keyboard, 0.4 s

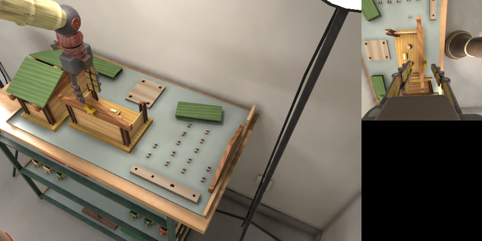R -316 763 752, 0 100 -1, -46 -1 -89, 57. Base. Camera 1025, 0 77 63, 100 0 0

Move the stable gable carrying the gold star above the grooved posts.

> a2 f40 s2 x13
